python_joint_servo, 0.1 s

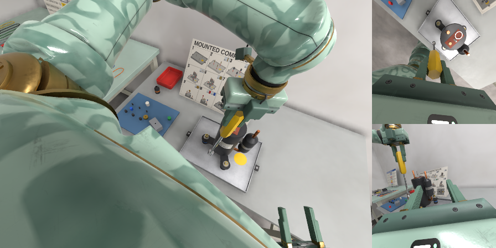R joints -34 11 3 113 151 -62 74, 293 -162 215, 68 69 25, 71 -70 1, 60. L joints 106 30 -96 124 137 -107 -10, 320 98 346, -8 8 -99, 67 -73 -11, 28. Torso joints 404. Base. Head 44 59. Camera 93 47 665, 37 36 -86, 69 -72 0
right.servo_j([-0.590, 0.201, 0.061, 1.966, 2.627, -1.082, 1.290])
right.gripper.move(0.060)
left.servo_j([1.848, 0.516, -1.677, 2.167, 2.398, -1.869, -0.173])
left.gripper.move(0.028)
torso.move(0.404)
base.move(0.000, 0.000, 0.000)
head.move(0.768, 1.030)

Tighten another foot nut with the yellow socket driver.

left.servo_j([1.865, 0.605, -1.714, 2.179, 2.394, -1.868, -0.106])
left.gripper.move(0.001)
head.move(0.766, 1.029)
